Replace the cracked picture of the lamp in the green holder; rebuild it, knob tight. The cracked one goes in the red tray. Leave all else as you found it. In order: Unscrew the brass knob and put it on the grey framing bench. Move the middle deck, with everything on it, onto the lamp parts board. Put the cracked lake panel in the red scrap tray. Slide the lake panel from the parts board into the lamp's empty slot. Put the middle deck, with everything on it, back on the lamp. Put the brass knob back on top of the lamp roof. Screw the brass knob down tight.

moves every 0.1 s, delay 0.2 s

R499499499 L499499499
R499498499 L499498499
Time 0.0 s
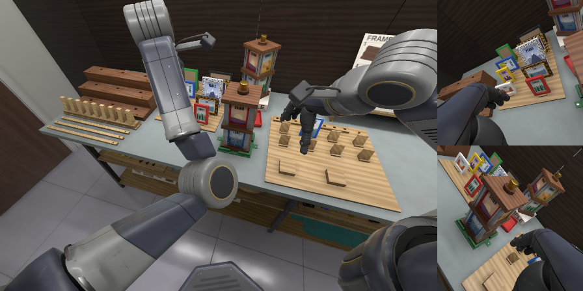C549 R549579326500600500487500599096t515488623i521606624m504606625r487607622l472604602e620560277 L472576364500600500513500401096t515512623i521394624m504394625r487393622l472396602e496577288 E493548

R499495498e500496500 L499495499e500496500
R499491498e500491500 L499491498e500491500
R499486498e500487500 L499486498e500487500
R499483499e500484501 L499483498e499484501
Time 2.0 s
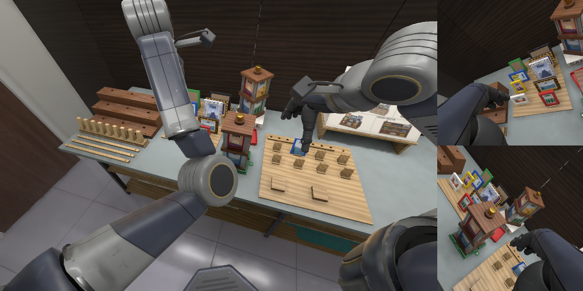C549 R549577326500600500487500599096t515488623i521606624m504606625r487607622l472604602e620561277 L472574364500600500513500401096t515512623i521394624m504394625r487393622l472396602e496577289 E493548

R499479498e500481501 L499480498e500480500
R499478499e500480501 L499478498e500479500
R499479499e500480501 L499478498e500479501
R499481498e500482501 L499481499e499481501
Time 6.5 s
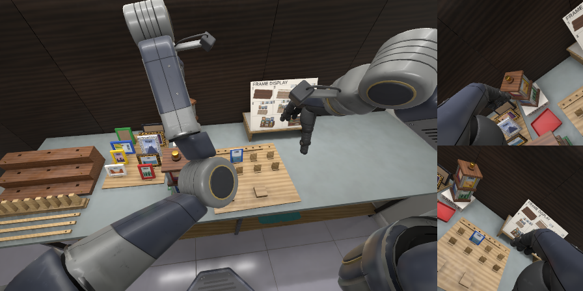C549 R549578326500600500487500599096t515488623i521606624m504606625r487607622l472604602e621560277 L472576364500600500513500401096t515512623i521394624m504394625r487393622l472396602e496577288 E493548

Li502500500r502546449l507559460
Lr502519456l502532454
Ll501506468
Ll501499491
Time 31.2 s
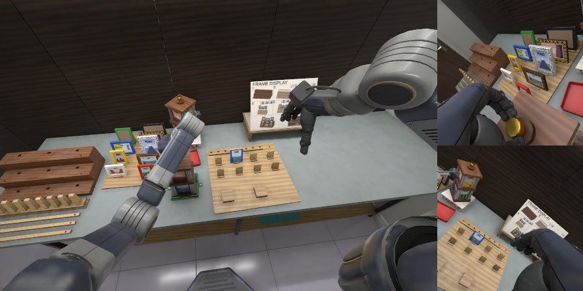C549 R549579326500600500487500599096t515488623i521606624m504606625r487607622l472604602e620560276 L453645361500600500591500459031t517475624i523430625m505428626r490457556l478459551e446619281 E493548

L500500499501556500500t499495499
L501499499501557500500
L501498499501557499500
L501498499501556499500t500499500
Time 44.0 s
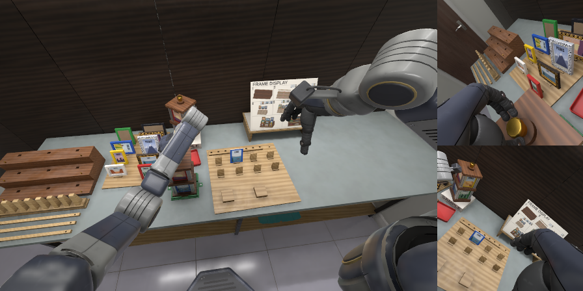C549 R549579326500600500487500599096t515488623i521606624m504606625r487607622l472604602e621560276 L454644361500600501600500492032t517476624i524430625m506428626r490458557l478459551e450613288 E493548

L498500499500541500500r500499503l500500502e473522477
L499500497500552500500r500500502
L499500497500555500500r500500502l501500502
L499499498500555500500t500499500
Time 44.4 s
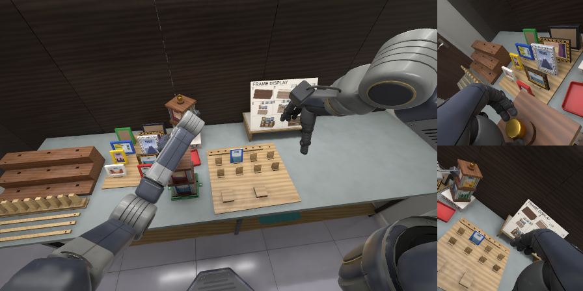C549 R549579326500600500487500599096t515488623i521606624m504606625r487607622l472604602e620560276 L453645361500600500592500462035t515478624i524429625m506429626r490459563l478460556e444618283 E493548

L500499499501555500500t501499500r500500502l500500502e475512475
L500500500501555500500l500500502
L500500499500554500500
L500499499500554499500
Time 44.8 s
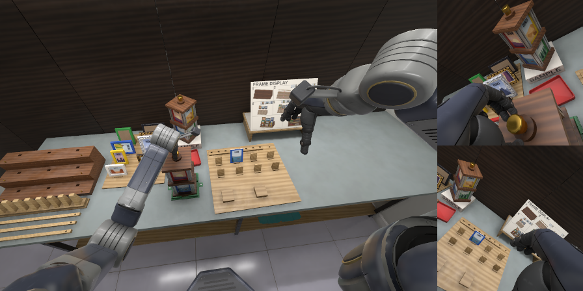C549 R550578326500600500487500599096t515488623i521606624m504606625r487607622l472604602e621560277 L453645361500600500533500406034t514478624i524429625m506429626r490459565l478460558e433626270 E493548

L499499499500555499500i499501500r500501500
L499499499500555499500
L499499499500555499500
L499499499500554499500m500500499
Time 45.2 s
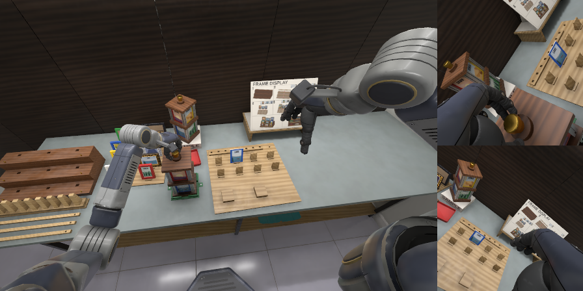C549 R550578326500600500487500599096t515488623i521606624m504606625r487607622l472604602e621560276 L453645361499600500453499412034t515477624i524428626m506429626r490459566l478460559e424623269 E493548

L499498498499554499500t500498500m500501499
L500497498499551499500t500496500
L500498499500547499500m500501500
L500498498500537499500t500496500
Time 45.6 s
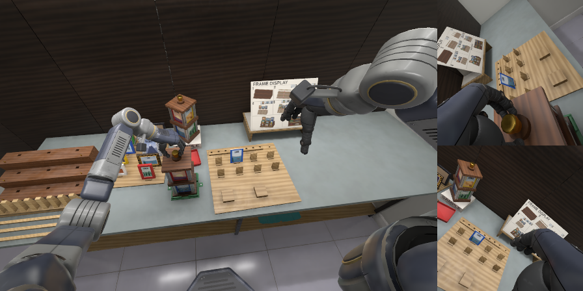C549 R550578326500600500487500599096t515488623i521606624m504606625r487607622l472604602e621560276 L453645361499600500403499475034t515477624i523428626m506428625r490460566l478460559e420610283 E493548

L500497498500519500500t500497500
L499498498501499500500t500497500
L498500498501477500500t500499500i500502500m500502500
L498500497500461500500t501489497i500508499m500508498r500499498l501500499e480535469
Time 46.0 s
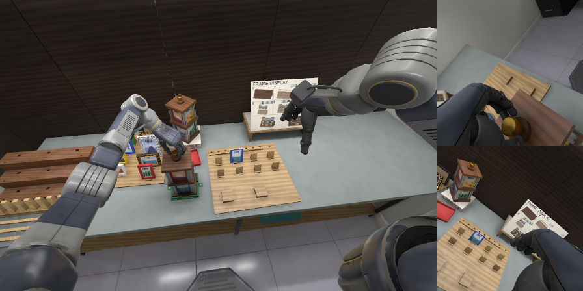C549 R550578325500600500487500599096t515488623i521606624m504606625r487607622l472604602e621560276 L453644361500600500404500527029t515472624i523429626m506428626r490460566l478460559e425595296 E493548

L498500497500453500500t502475491i499515496m499514495r500500497l501500497
L499500498500448500500t504467485i498519494m499520492
L499499500500445499500r500500497
L498499500501445499500i497518494m499521492r500500497l501500498
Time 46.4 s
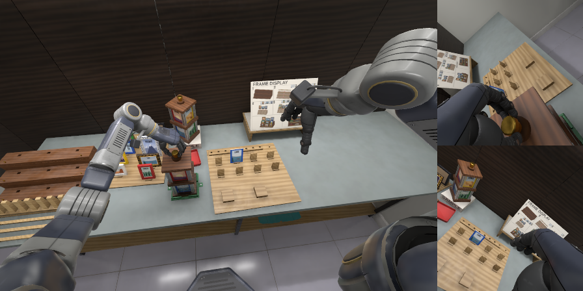C549 R550578326500600500487500599096t515488623i521606624m504606625r487607622l472604602e621560276 L454645360499600500403499478022t515468623i524432625m506429626r490460565l479460558e419609284 E493548

L498498500501445500500l501500498
L498498501501445500500t502470486m500520492r500500497l500500498
L498498501501446500500t501471486i498518494m501519492l500500498
L498498500500445500500t500471487i498517494m501518493r500499497l500500498
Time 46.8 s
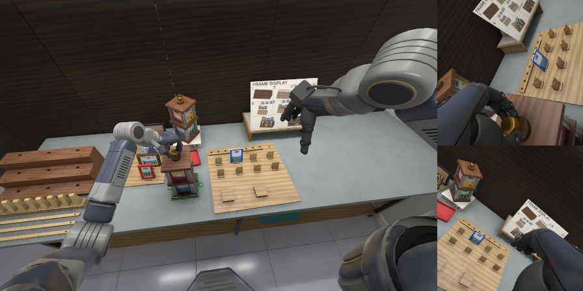C549 R550579326500600500487500599096t515488623i521606624m504606625r487607622l472604602e621560277 L453645361500600500451500413020t517467623i523433625m505430625r490460561l479460555e422623270 E493548

L498498500500445500500t500472488i498516495m500517493r500499497l500499498
L498498499501445501500t499473488i498515495l500499498e520491523
L497497499501445501500t499474489m499516493r500499498
L497497499501445500500t499476490i498514496m499516494r500499499l500499499
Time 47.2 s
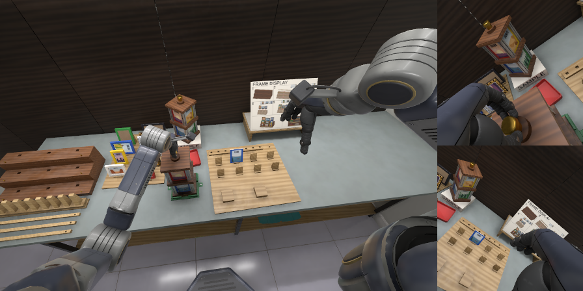C549 R550579326500600500487500599096t515488623i521606624m504606625r487607622l472604602e621560277 L454644361501600499531499405020t517467623i524433625m506430626r490460558l479460553e432625270 E493548

L498497498500445500500i497513496l500499499
L498497497500447501500t500477491m500516494r500498499
L499497496500464501500
L499497496500486501500m500515494
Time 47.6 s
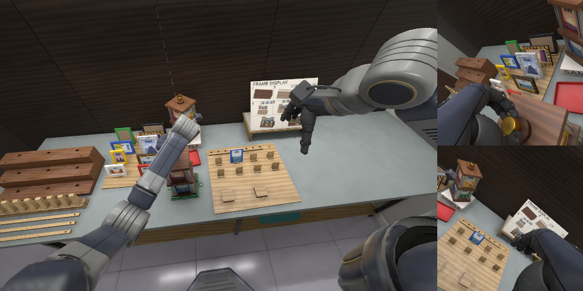C549 R550579326500600500487500599096t515488623i521606624m504606625r487607622l472604602e621560276 L453644361501600500592499460020t516467623i524434625m505430626r490459557l478459551e443618283 E493548

hold
hold
L497498498
hold
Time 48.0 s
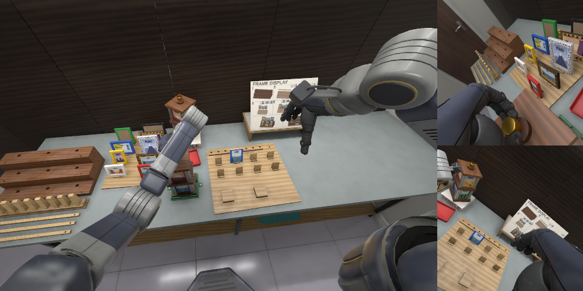C549 R549579325500600500487500599096t515488623i521606624m504606625r487607622l472604602e620560276 L454644360500600500600500491021t516468623i524434625m505431626r490457556l478458551e449612288 E493548

hold
L498499498t499480492i499510497m500513495
L498500498500504500500t499491497i499504499m500505498
L497500498500523500500t500501500i500499500m500499500
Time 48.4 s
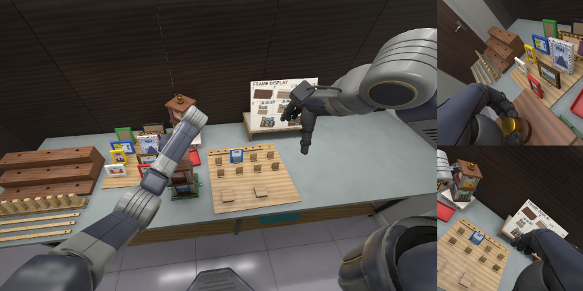C549 R550578325500600500487500599096t515488623i521606624m504606625r487607622l472604602e621560276 L454644360500600500600500491021t516468623i524434625m505431626r490457556l478458551e449612288 E493548

L497500498500544500500t500502500i500498500m500498500e470523476
L497500497500554500500t499502500i500497500m500496500
L497500496500556500500t498501500i500497500
L498500497500556500500i500498500m500499500
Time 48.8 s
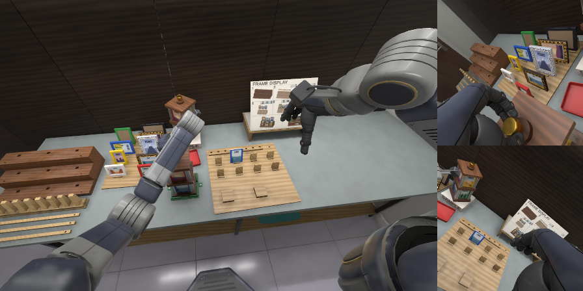C549 R549579325500600500487500599096t515488623i521606624m504606625r487607622l472604602e620560276 L453644361500600500591500459026t518472624i524432625m505430626r490457556l478458551e443618283 E493548

L500500499500556500500t499499499m500501500
L501500500501557499500t499502500r500501502l500501501e475504481
L501499499501557499500t499498500i500499500m501505499r500503510l501503509
L501499498501556499500t499498501m501506500
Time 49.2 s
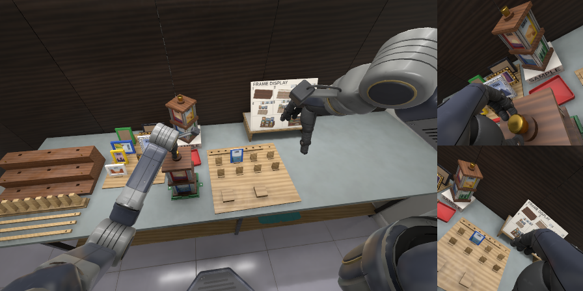C549 R550578326500600500487500599096t515488623i521606624m504606625r487607622l472604602e621560277 L453644361499600499532499405029t516473624i524429625m505427626r490457556l478458551e432625271 E493548

L501498498501552499500
L500498498502532499500t500498500m500502500
L501500498502508498500t500494498i499505499m500503498l500499500
L502500497501480499500t502481494i498512498m500509496r500500498l500500498
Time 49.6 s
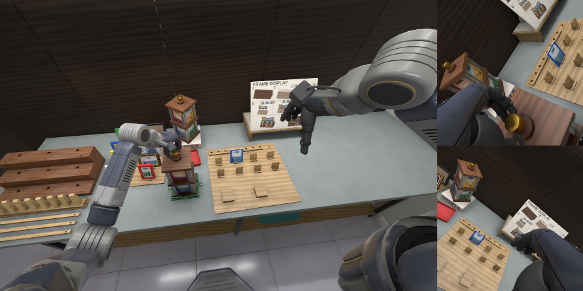C549 R550579326500600500487500599096t515488623i521606624m504606625r487607622l472604602e621560276 L453645361499600499453498412027t515472624i524427625m506432626r490460565l479461559e422622270 E493548

L502499497500458499500t503470487i498517495m500515493r500500497l501500497
L501498497501448499500t504469486i498518495m499516493l501500497
L501497498501446500500t505469486i498519495m499517493r500500497l501499497
L501496500501445501500r500500497e519496517
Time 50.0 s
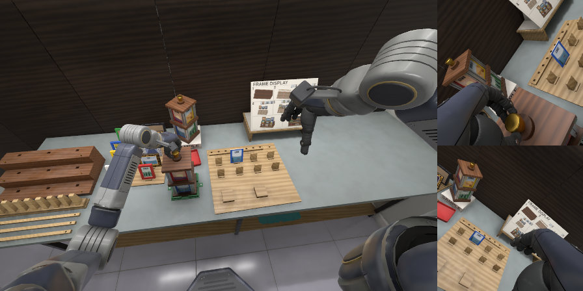C549 R550579326500600500487500599096t515488623i521606624m504606625r487607622l472604602e621560276 L453645361500600499475499403021t515467623i524429625m506434624r490460564l479461558e425624268 E493548

L500496501501445501500t505470486i497520494m500514494l500500498e520489525
L499496501501445500500t505470487i497518495m501510496r500500497l500500498e525484530
L498496501501445500500t504473488i497516495m501507497l500500498e528479533
L498496500501445501500t503477490i497514496m501505498r500499497l500499498
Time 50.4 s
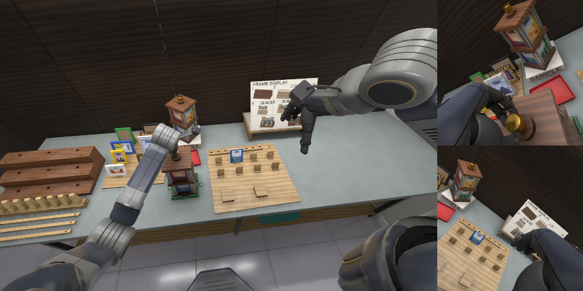C549 R550578326500600500487500599096t515488623i521606624m504606625r487607622l472604602e621560277 L453645361500600499554499416018t515467623i525430625m505439623r491460561l479460555e434624274 E493548

L498496500501449501500t503480492i497512497m500504498l500499498
L498496499501469501500t503482494i498511498m500503499
L497496499501489501500t503483495r499499499l500499499
Li498510497l500499499
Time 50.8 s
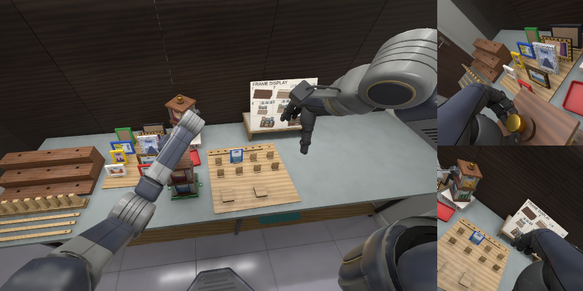C549 R549579326500600500487500599096t515488623i521606624m504606625r487607622l472604602e620560276 L453644361501600500598499481019t514468623i524430625m505438624r491459558l479460552e447614287 E493548

Lt504484495m501503499r499499499
L498497500t504486495i498508497m501502499r500499499
Lt504487495i498508498m501501499r500498499
Lt503489497i499506499r500499500
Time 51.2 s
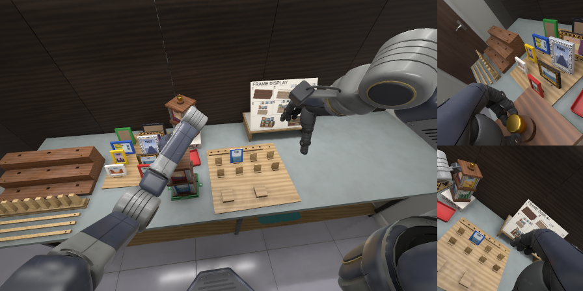C549 R549579326500600500487500599096t515488623i521606624m504606625r487607622l472604602e620560276 L453644360500600500600500492019t514468624i524431625m505438624r490459557l478458551e449613288 E493548

L498498501t500496499i500502500m500501500
L498499501500505500500t499500500i500499500m499499500r500501500
L497499501500524499500t500501500i500497500m499497500r500501500
L497499500501544499500t500501499i500495500m500496500
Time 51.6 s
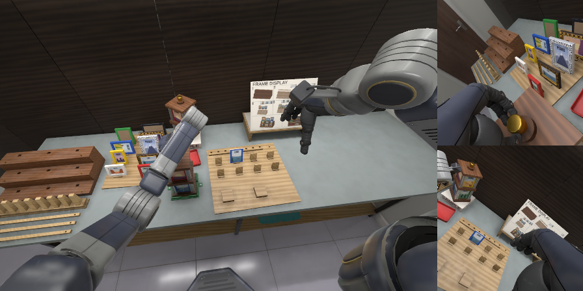C549 R550579326500600500487500599096t515488623i521606624m504606625r487607622l472604602e620560276 L453644360500600500600500492021t515470624i524431625m506438624r490457556l478458551e449612288 E493548

L497500499501553500500t501501499i500495500m500495500e466525469
L498500498500556500500i500499500
L499500498500556500500t500499500i500503500
L500499499501556500500
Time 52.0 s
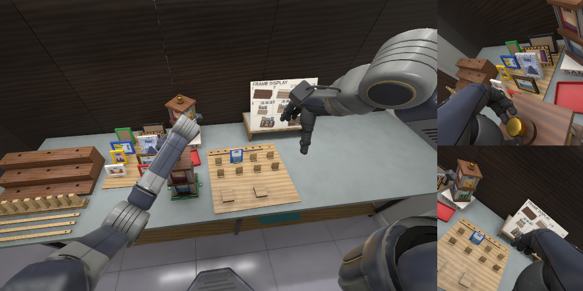C549 R549579326500600500487500599096t515488623i521606624m504606625r487607622l472604602e620560276 L453644361500600500581500441030t514475624i524427625m506434624r490458556l478458551e439620279 E493548

L501499499501556500500t500502500m500498501r500501502l500501501
L501499499501556500500t500503500m501498501r500501506l500502505
L500499498501556499500r500501506e475491500
L500498498501556499500
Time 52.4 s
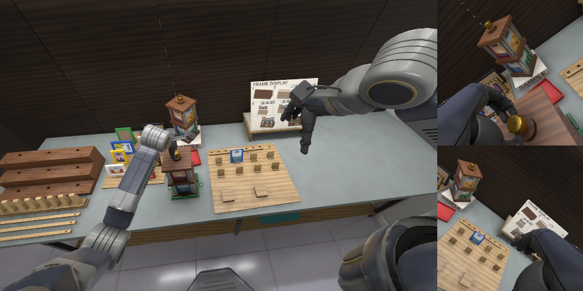C549 R550578326500600500487500599096t515488623i521606624m504606625r487607622l472604602e621560277 L453644361499600499511499401029t514474624i524429625m505432624r490459557l478459551e429626269 E493548

L499498499501556499500r500500502l501500502
L500499498501556499500
L500498498501556499500i500502500r500500501
L500498498500555499500t501497500i500501500m500501500r500500503l500501503
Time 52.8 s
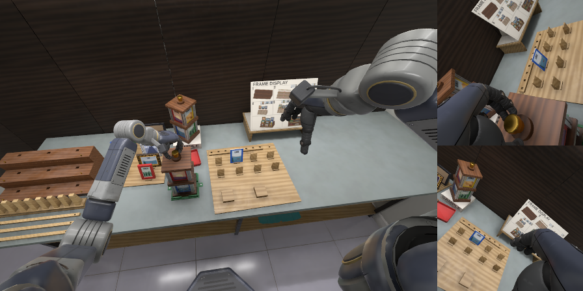C549 R550579326500600500487500599096t515488623i521606624m504606625r487607622l472604602e621560276 L453644361499600499433499426033t514477624i524428625m506429625r490460562l478460556e420619273 E493548

L500498498500551499500t501496501m500501500
L500498498500546499500i500499500
L499499498501534499500t500496500
L499500498501516499500i500502500m500502499
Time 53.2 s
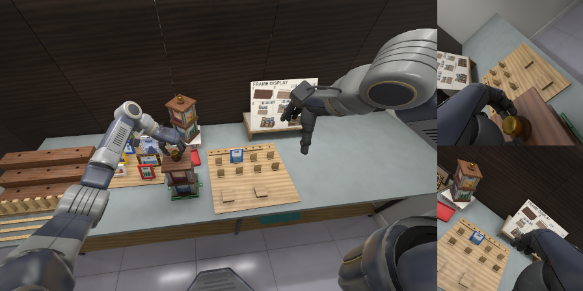C549 R550579326500600500487500599096t515488623i521606624m504606625r487607622l472604602e621560276 L453644361499600500400499498032t515475624i524429625m506428626r490460565l479461559e420603288 E493548

L499501498500494500500t501486496i499509499m500508498r500500498l501499499
L499500498500472500500t503474490i498515496m500514495r500500497l501500497
L498500498500459500500t504466484i498518494m499518493
L498500498500452500500t504468485i498515495m499518493r500500497l501500497e485539462
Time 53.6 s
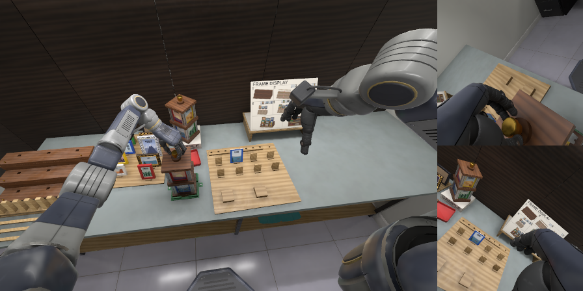C549 R550579325500600500487500599096t515488623i521606624m504606625r487607622l472604602e621560276 L453644361500600500403500523026t515471624i524431625m506430625r490460566l479461559e423596294 E493548

L499500499500447500500t504468486i498516495m499520492r500500497l501499497
L499500499501445500500t503469486
L498500500501445500500r500500497l500500498
L497500500500445500500t502470486l500500498
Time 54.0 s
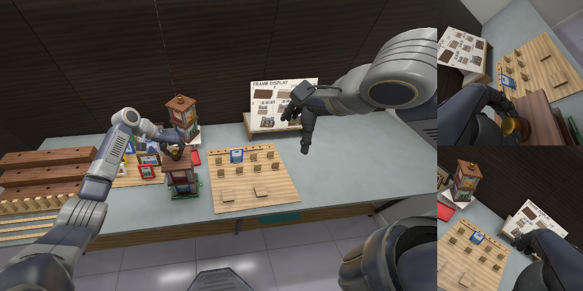C549 R550578326500600500487500599096t515488623i521606624m504606625r487607622l472604602e621560277 L454644361500600500411500455020t516467623i524434625m506430625r490460562l479461556e418613279 E493548

L497499500500445500500t502471487i497515495m499519492r500499497l500500498
L498499500500445500500
L497499500500445500500t502472488i498514496m500518493l500499499
L497499500500445500500t502473488r499499498l500499499e520496516
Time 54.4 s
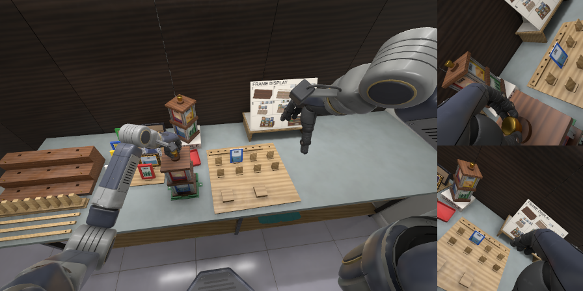C549 R550578326500600500487500599096t515488623i521606624m504606625r487607622l472604602e620560277 L454644361500600500474500403020t516468623i524434625m506431625r491460559l479460553e423624268 E493548

L497499499500445500500t501473488
L497498499500445501500t501473489i498513496r499499499l500499499
L498498498500445501500
L498498498500445500500t500481493i498509497m499514495r500498499l500499499
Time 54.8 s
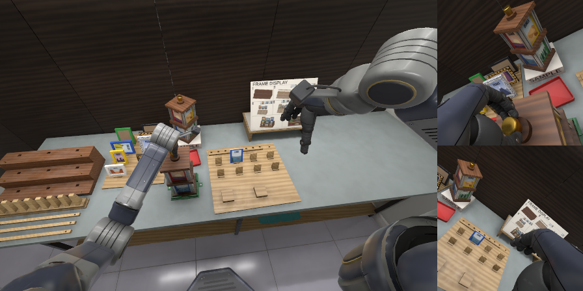C549 R550578326500600500487500599096t515488623i521606624m504606625r487607622l472604602e620560276 L453644361501600500554499416021t516468623i524434625m507431625r490458556l479459552e433623274 E493548

L498498497500449500500
L499498496500469501500t500478492i498510497
L499498496500489501500t500474490i498511497m499515494
Lt501472489m499516494
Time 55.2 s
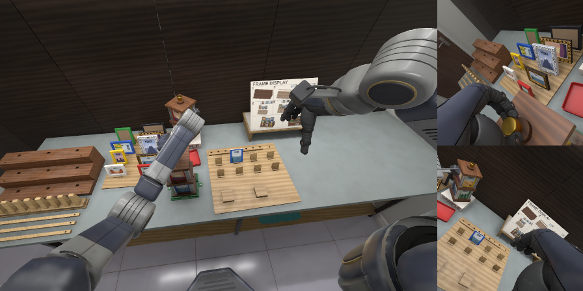C549 R550579325500600500487500599096t515488623i521606624m504606625r487607622l472604602e620560276 L453644361501600501598500482021t516469624i524434625m507431625r490457556l478458551e447614287 E493548

Lt501472488i498511496
L497498498t501473489
hold
hold
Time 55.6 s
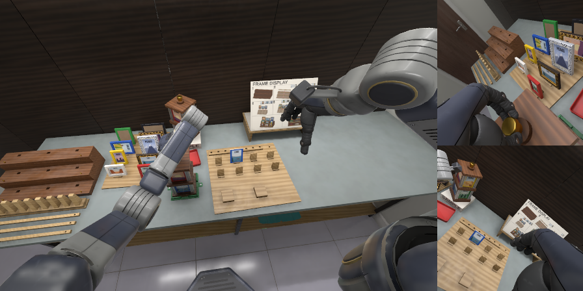C549 R549578325500600500487500599096t515488623i521606624m504606625r487607622l472604602e620560276 L454644360500600500600500492021t516469624i524435625m506431625r490456555l478458550e449612288 E493548

L498500498t500480493i499508498m500512496
L498500498500505499500t500493498i500503499m500504498e493501499
L497500498500524499500t500501500i500499500m500499500
L496500498500544500500t499502500i500498500m500498500
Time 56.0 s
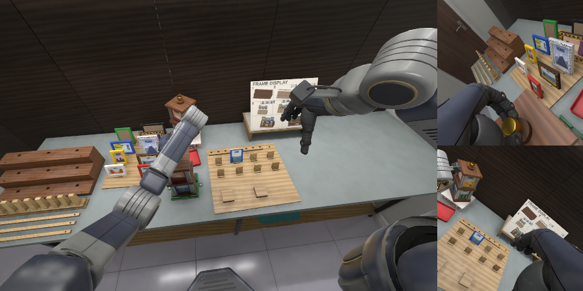C549 R550579325500600500487500599096t515488623i521606624m504606625r487607622l472604602e620560276 L454644360499600500600501492021t516469624i524435624m506431625r490456555l478458550e449612288 E493548

L497500497500554500500t498502500i499497500m500496500
L498500497500556500500t498501499i500497500
L498500498501556500500i500498500m500499500e470516470
L500500499501557500500t499499499m500501500
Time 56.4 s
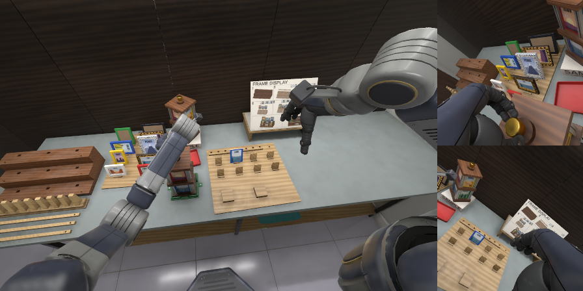C549 R549578325500600500487500599096t515488623i521606624m504606625r487607622l472604602e620560276 L453644361500600500581500441029t517475625i524433625m506429625r490456555l478458550e439620279 E493548

L501500500501557500500i500501500
L502499499501556499500
L501498498501556499500
L500497498501556499500i499503499
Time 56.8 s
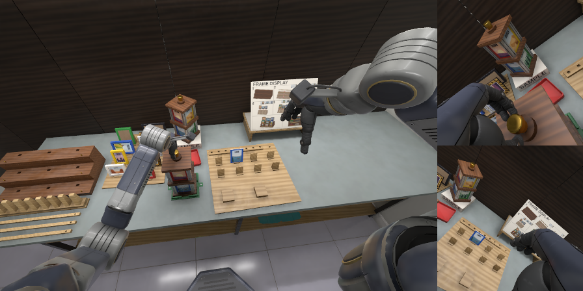C549 R550578326500600500487500599096t515488623i521606624m504606625r487607622l472604602e621560277 L453644361499600499510499401029t516473623i524430625m506429625r490456555l478458550e428625269 E493548

L500497498501556499500i499504499
L499497498501556499500i499505499
L499498498501556498500
L499498499501555498500t500499501i499500500r500503511l501503509
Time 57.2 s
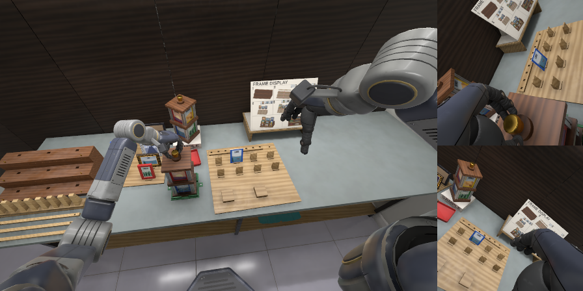C549 R550578326500600500487500599096t515488623i521606624m504606625r487607622l472604602e621560276 L453644361498600499433498425029t515473623i524429625m506429625r490456555l478458550e419619273 E493548

L499497499501551499500i500498501
L499498498501547499500
L500499498501534499500
L500499498501515499500t500493498i500504499m500505499r500500499l500499500
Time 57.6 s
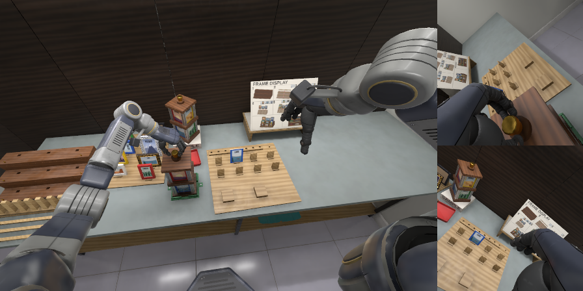C549 R550578326500600500487500599096t515488623i521606624m504606625r487607622l472604602e621560276 L453644361499600500400499497029t515473624i523429625m506428625r490459563l479461557e420603288 E493548

L499500498500494500500t502480493i499511497m499511496r500500497l500499498
L498501498500473500500t503468487i498518495m499517494l501500497e482523479
L499500498500459499500t504467485i498516495m499519492r500500497l501500497
L499500498501451499500t503469486r500500497
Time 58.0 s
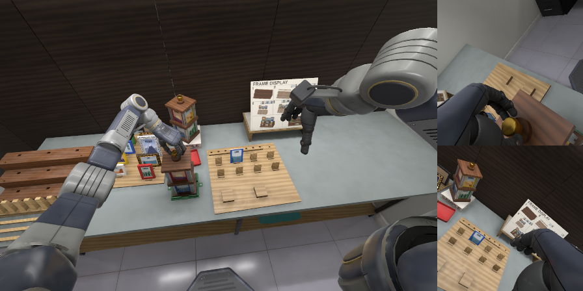C549 R550578325500600500487500599096t515488623i521606624m504606625r487607622l472604602e621560276 L453644360499600500403499523024t515469623i524432625m506430625r490459565l479461559e423596294 E493548

L499500499501447500500t503469486m500519493l501500498
L499500500500446500500r500500497l500500498
L498500501500445500500l500500498
L497500500500445500500
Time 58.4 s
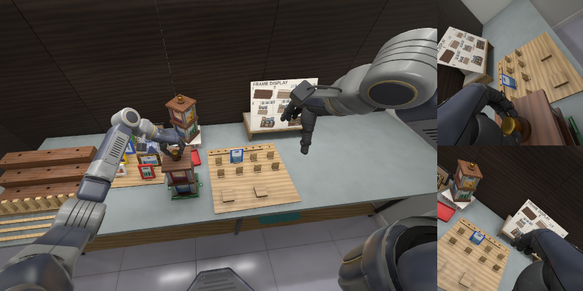C549 R550578326500600500487500599096t515488623i521606624m504606625r487607622l472604602e621560277 L454644361500600500411500454020t516467623i524434624m506430625r490460562l479461556e417613279 E493548

L497500500501445500500r500499497l500499498
L497500500500445500500
L497499500500445500500
L497499500500445500500r500499498l500499499e520496517
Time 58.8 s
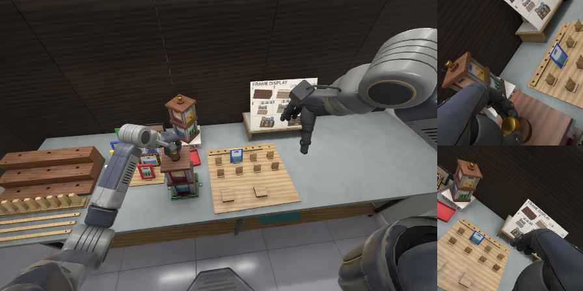C549 R550578326500600500487500599096t515488623i521606624m504606625r487607622l472604602e620560277 L454644361500600500474500403020t516467623i524434624m507430625r490460559l479460553e422624268 E493548

L498499500500445500500
L497499499500445501500
L497498498500445501500m499519492r499499499l500499499
L498498498500445500500
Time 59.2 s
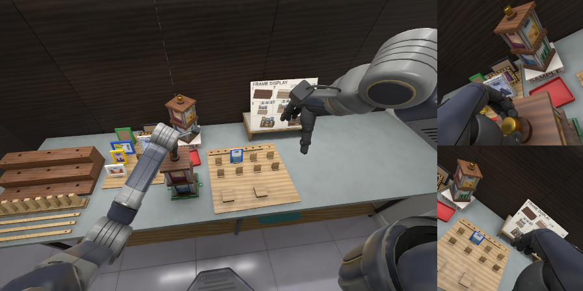C549 R550579326500600500487500599096t515488623i521606624m504606625r487607622l472604602e620560277 L454644361501600500554500416020t516467623i524434624m507430625r490458556l478459552e432623274 E493548

L498498498500449500500
L499498496500469501500
Lt501470486r500499500
L497499496500499500500
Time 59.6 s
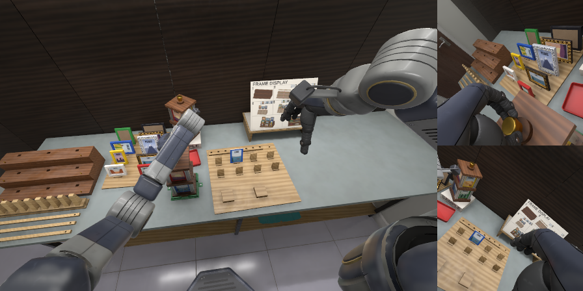C549 R549579326500600500487500599096t515488623i521606624m504606625r487607622l472604602e620560276 L453644361500600501598500482020t517468623i524434624m507431625r490457556l478458551e446613287 E493548

hold
hold
hold
L498496498t500470487i498513496m499518493
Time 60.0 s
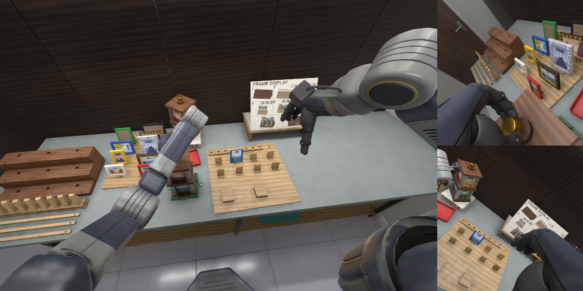C549 R549578325500600500487500599096t515488623i521606624m504606625r487607622l472604602e620560276 L454643360499600501600501491020t517468623i524434624m507431625r490457556l478458551e448612288 E493548

L498492498
L497483498
L498478498500500499500t501474489i498511497m499517493
L499484499t500482494i499507499m500513495
